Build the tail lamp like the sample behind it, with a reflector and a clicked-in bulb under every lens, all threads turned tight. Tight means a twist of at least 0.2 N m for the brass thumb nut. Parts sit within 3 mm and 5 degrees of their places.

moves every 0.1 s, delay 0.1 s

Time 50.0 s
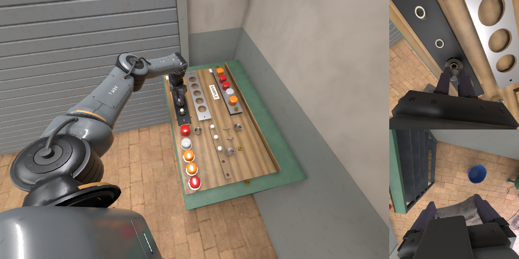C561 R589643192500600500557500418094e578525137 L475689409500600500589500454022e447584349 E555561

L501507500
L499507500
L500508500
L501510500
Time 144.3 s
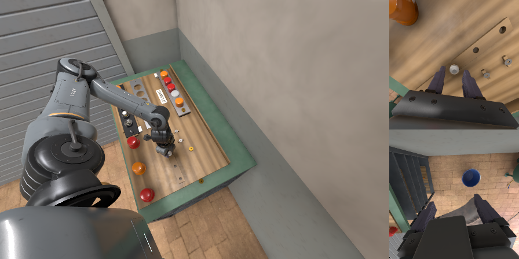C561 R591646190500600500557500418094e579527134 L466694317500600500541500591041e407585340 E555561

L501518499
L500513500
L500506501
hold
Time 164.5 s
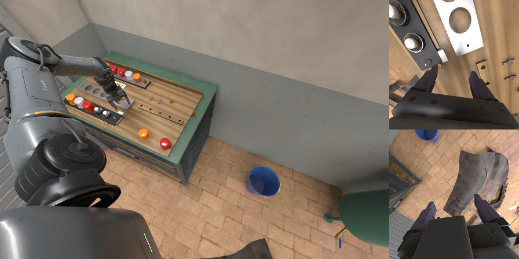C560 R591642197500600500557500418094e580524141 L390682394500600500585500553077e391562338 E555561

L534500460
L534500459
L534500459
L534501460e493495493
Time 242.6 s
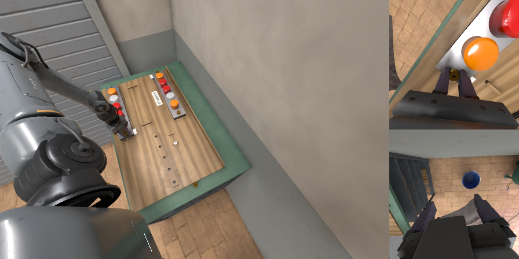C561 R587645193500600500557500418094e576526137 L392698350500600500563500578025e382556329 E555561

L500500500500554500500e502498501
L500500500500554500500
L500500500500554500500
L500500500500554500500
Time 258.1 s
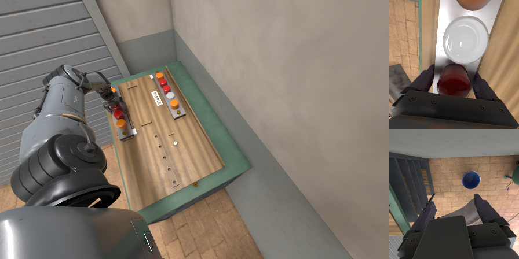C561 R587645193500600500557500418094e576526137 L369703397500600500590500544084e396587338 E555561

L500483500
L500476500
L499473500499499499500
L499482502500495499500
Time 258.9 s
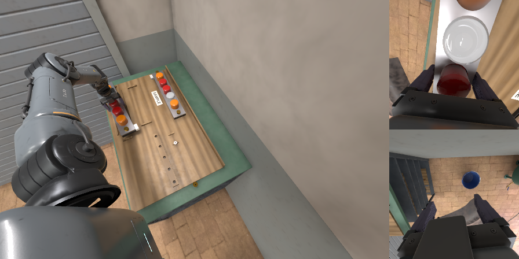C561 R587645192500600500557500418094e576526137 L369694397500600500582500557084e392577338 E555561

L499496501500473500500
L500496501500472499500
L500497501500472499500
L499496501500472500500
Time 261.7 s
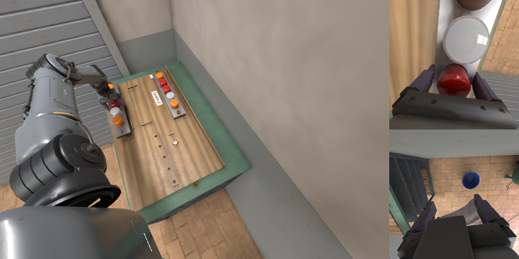C561 R587645192500600500557500418094e576526137 L369694397501600499410500457084e392578338 E555561

L499496501501499501500
hold
hold
hold
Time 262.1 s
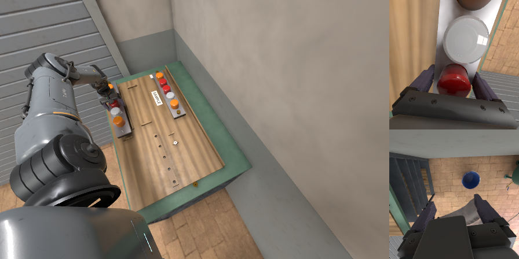C561 R587645192500600500557500418094e576526137 L369694397500600500410500456084e392577338 E555561

hold
L499496503
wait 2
L499497502
hold
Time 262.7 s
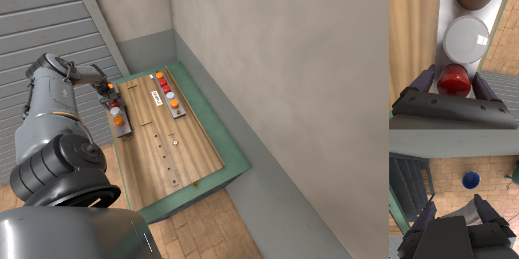C561 R587645192500600500557500418094e576526137 L369694397500600500410500456084e392578338 E555561

hold
L498499503503500498500
L498502503505500495500
L498502502506500494500
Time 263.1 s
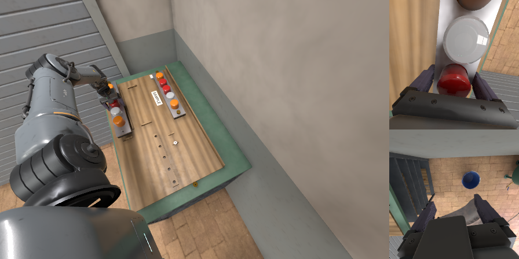C561 R587645192500600500557500418094e576526137 L369695398501600502410502456084e392578337 E555561

L499501502505500494500
L499501501503500496500
L499502501
L499502501
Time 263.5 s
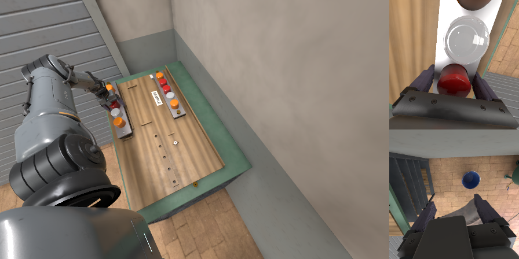C561 R587645192500600500557500418094e576526137 L369697398510599508411512456084e391578337 E555561

L499501502
L498499501
L498498499
L498497498
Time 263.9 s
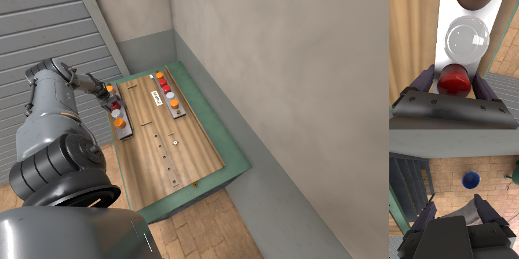C561 R587645192500600500557500418094e576526137 L369699398510599508411513456084e391580336 E555561

L498497499
L498498500499500503500
L498499501497500507500
L498500501497500508500
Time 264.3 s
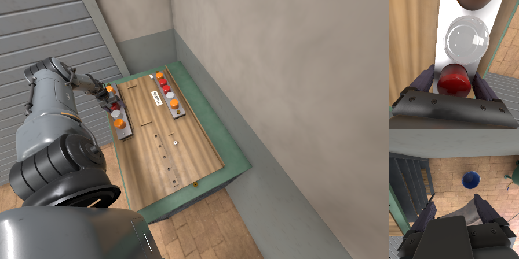C561 R587645192500600500557500418094e576526137 L368699397509599508411511456084e391579337 E555561

L499499501497500507500
L499500501498500504500
L499502501498500501500
L498503502
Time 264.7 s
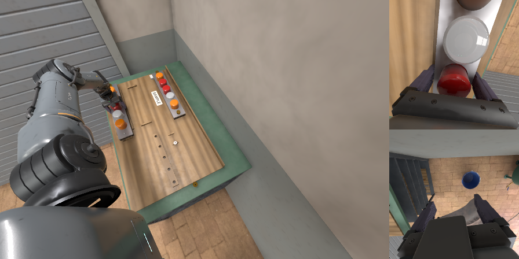C561 R587645192500600500557500418094e576526137 L369701397499600502410500456084e393583337 E555561

L498503502499500500500
hold
L499498502
hold
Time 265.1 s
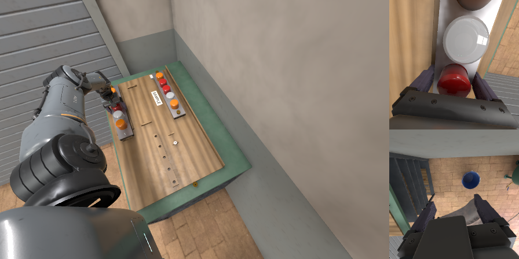C561 R587645192500600500557500418094e576526137 L369703397500600500410500456084e395587338 E555561

hold
L499501502500500500510
hold
hold
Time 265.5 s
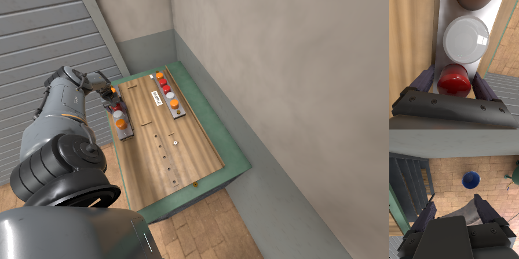C561 R587645192500600500557500418094e576526137 L369703398500600500410500456084e396588338 E555561

hold
L501499499
L501486499
L501471499500500500460
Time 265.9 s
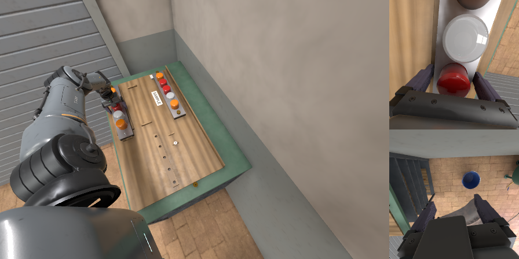C561 R587645192500600500557500418094e576526137 L369702398500600500410500456094e396588338 E555561

L501459500500500500460
L505457498500502500460
L518472490500508500460
L531491481499514500461
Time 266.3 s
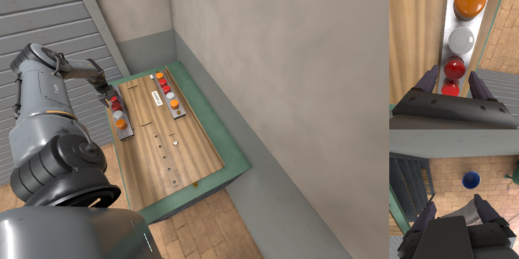C561 R587645193500600500557500418094e576526137 L370685397499600501409500458065e390570337 E555561

L537500476499517500500
L537500477500518500500
L537500478500518499500
L538501477499518499500
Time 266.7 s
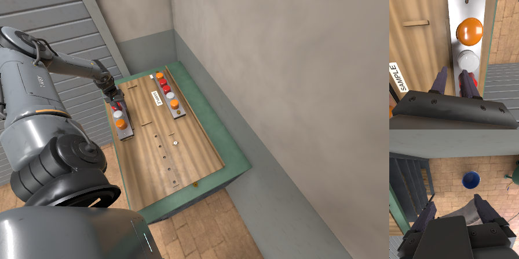C561 R587645193500600500557500418094e576526137 L386684387499600501401500483034e388559334 E555561

L538501477499518500500
L537500478500517500500
L536500478500517500500
L537500477500518500500
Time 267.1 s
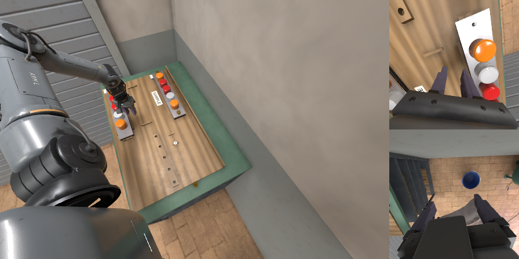C561 R587645193500600500557500418094e576526137 L403684377500600501401500511034e387555333 E555561

L538500477499518500500
L537500478499517500500
L537500478500517499500
L537500477500518499500
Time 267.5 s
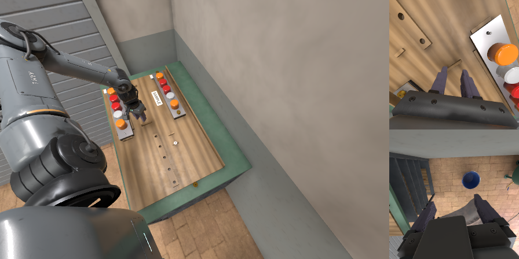C561 R587645193500600500557500418094e576526137 L420684367500600500407500537034e388555334 E555561

L537500477500518500500
L537500478500517500500
L537501478499517500500
L537500478499518500500
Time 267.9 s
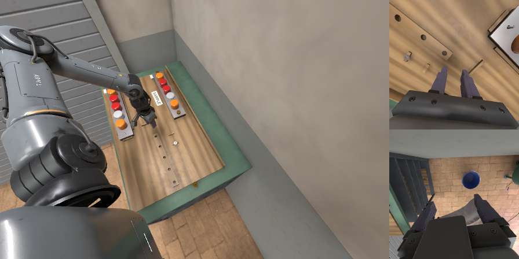C561 R587645193500600500557500418094e576526137 L437684357500600500421500561034e390559336 E555561

L538500478500518500500
L537501478500517500500
L537504478500517500500
L536507478500517500500
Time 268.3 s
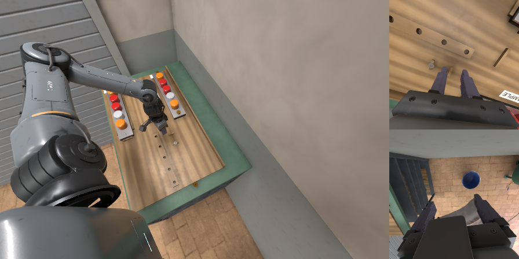C561 R587645193500600500557500418094e576526137 L453685347500600500441500580034e393570339 E555561

L533514480500513500500
L527520484500508500500
L517521489500504500500
L509519494
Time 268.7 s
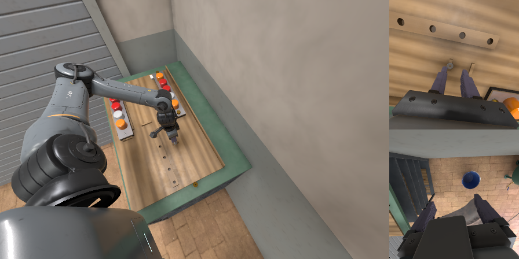C561 R587645192500600500557500418094e576526137 L467691339500600500456500590034e401586341 E555561

L503515498
L501510500
L500504500
hold
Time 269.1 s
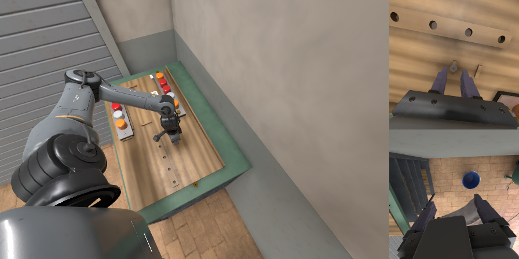C561 R587645193500600500557500418094e576526137 L468697338500600500456500590034e403592340 E555561

hold
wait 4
L501501499
hold
L500500499
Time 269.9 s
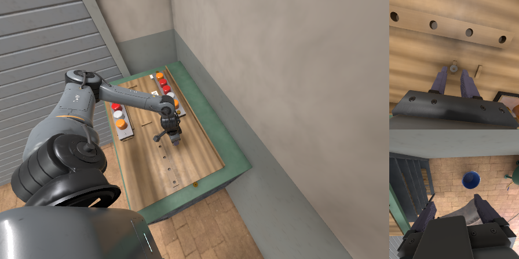C561 R587645193500600500557500418094e576526137 L468697338500600500456500590034e403592340 E555561

hold
hold
L500507500
L500514499
L500514499
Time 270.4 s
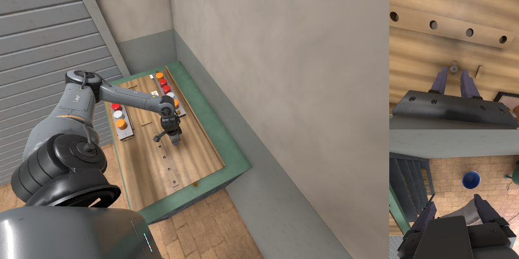C561 R587645193500600500557500418094e576526137 L468699338500600500456500590034e404593340 E555561

L499510500
hold
L500501500
hold
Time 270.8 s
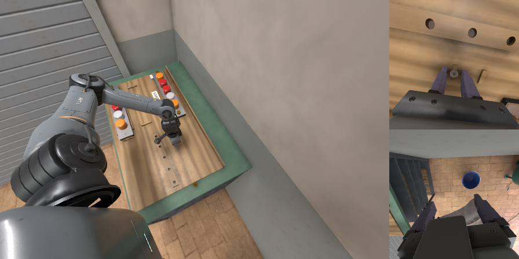C561 R587645193500600500557500418094e576526137 L468703338500600500456500590034e404596340 E555561

L500500500500500500480
hold
hold
hold
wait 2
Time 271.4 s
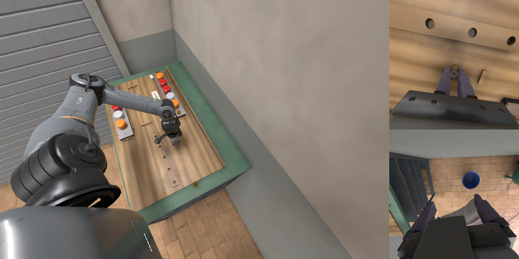C561 R587645193500600500557500418094e576526137 L468703338500600500456500590019e404596340 E555561

hold
hold
L498485500
L494469501
L482462505
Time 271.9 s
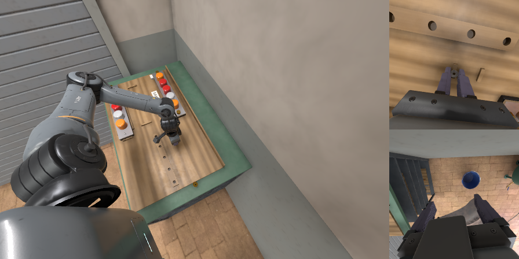C561 R587645192500600500557500418094e576526137 L467698338500600500456500590019e403594340 E555561

L469464506
L457475508
L450486509
L447494509
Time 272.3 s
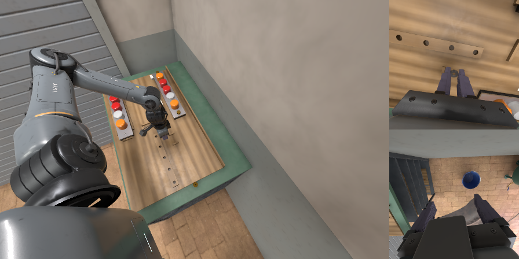C561 R587645193500600500557500418094e576526137 L452685341500600500456500590019e395574339 E555561

L446499509e488456488
L446500509e490465487
L447500510
L447500510
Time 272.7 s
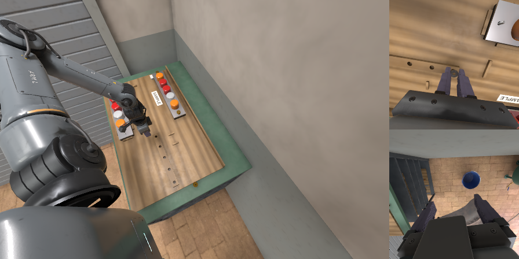C561 R587645193500600500557500418094e576526137 L428685345500600500456500590019e389554334 E555561

L447500510
L449500509
L454500508
L464500506
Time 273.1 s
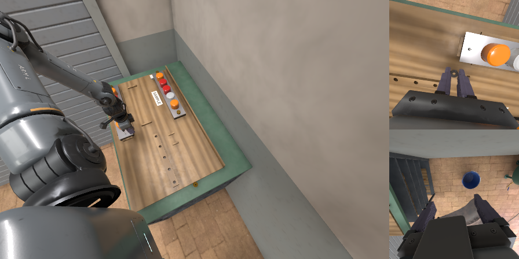C561 R587645193500600500557500418094e576526137 L405684349500600500456500590019e388544330 E555561

L474500505
L483500503
L489500502
L493500501
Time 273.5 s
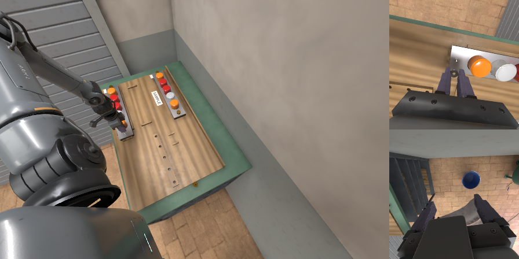C561 R587645193500600500557500418094e576526137 L394684351500600500456500590019e387542329 E555561

L497500501
hold
L500500500
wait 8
L497511499
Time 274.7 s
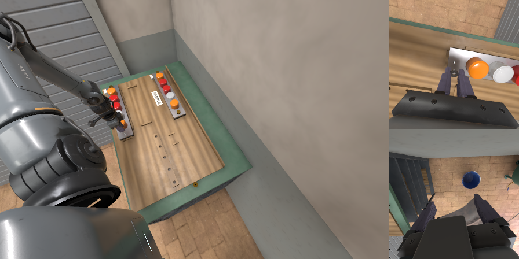C561 R587645193500600500557500418094e576526137 L393684351500600500456500590019e387542329 E555561

L496520499
L497520499
L498515500
L500511500
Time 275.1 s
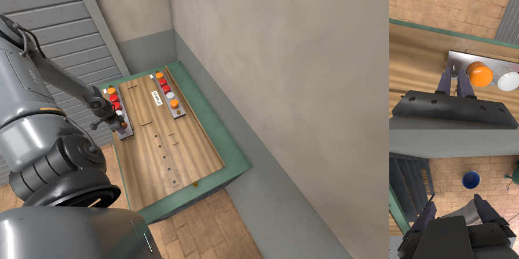C561 R587645193500600500557500418094e576526137 L392692351500600500456500590019e387548331 E555561

L500509500
L500508500
L500507500
L500509500
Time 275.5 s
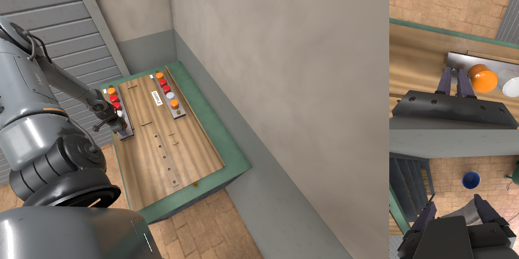C561 R587645193500600500557500418094e576526137 L392696351500600500456500590019e387552333 E555561

L500511500
L500508500
hold
hold
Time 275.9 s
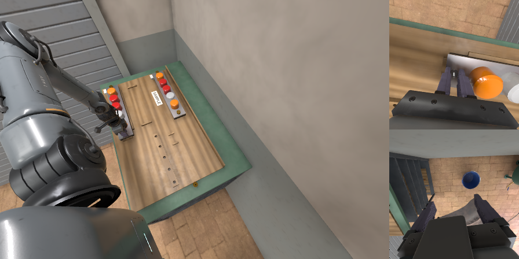C561 R587645193500600500557500418094e576526137 L392699351500600500456500590019e388555334 E555561

hold
L500500499500500500510
L500500499500500500509
L500500500
hold
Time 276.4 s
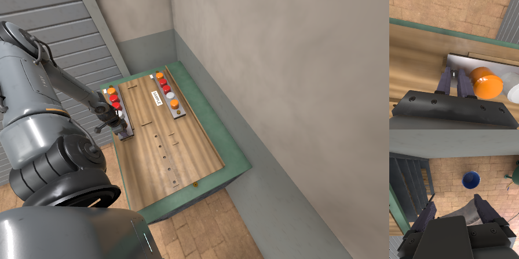C561 R587645193500600500557500418094e576526137 L392699350500600500456500590027e388555334 E555561

L500499500
L500492500
L500484500
L500476501
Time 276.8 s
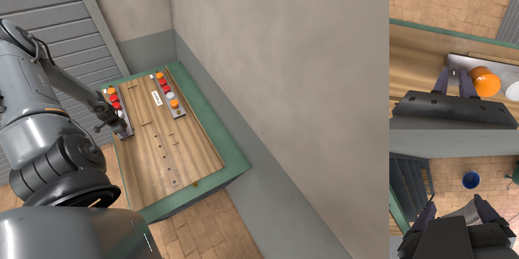C561 R587645192500600500557500418094e576526137 L392697350500600500456500590028e388554333 E555561

L500472500
L500476500
L501482500
L501490500
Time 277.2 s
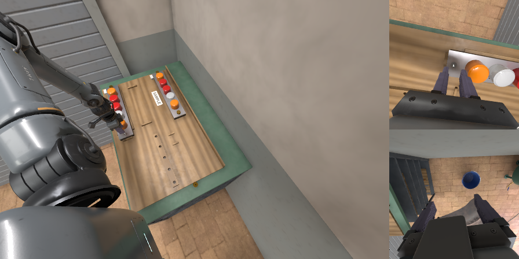C561 R587645193500600500557500418094e576526137 L392686351500600500456500590028e387544330 E555561

hold
hold
B500500499
B498496494
B496490484
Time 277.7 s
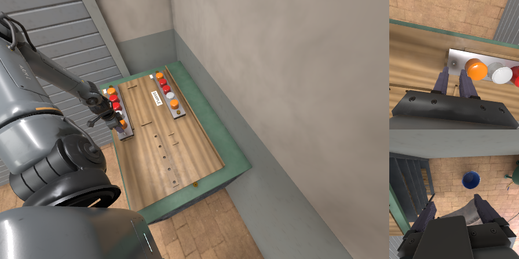C561 R587645192500600500557500418094e576526137 L392684351500600500456500590028e388542329 E555561

B492483472
L501501498 B489477460
B486472450
B483467442
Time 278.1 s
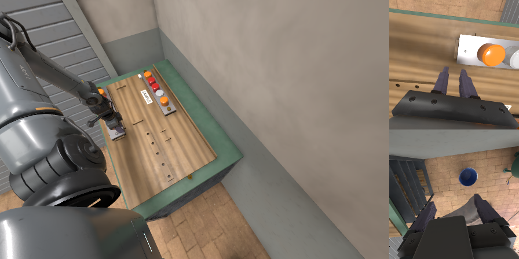C561 R588648190500600500556500417094e578530139 L396688352500600500457500590028e389545331 E555561

B481463435
B480460430
B479458426
B478457425
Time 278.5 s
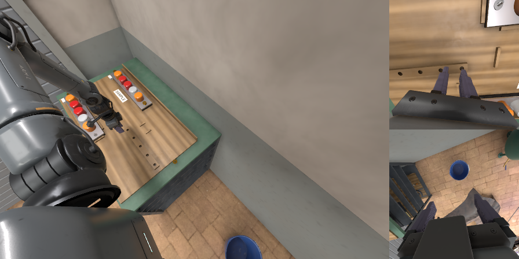C561 R591645188500600500555500416094e580526138 L400684351500600500458500591028e391542330 E555561

B478458426
B478459428
B480461432
B482465438
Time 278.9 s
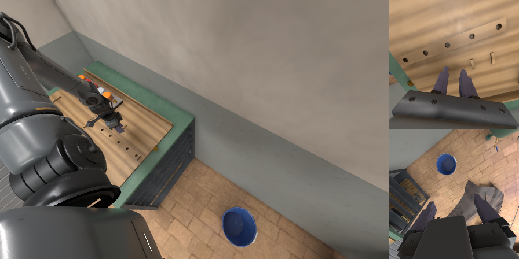C561 R588643183500600500554500416094e577524133 L399683348500600500459500591028e390540327 E555561

B484469445
B487474455
B490479465
B494486476
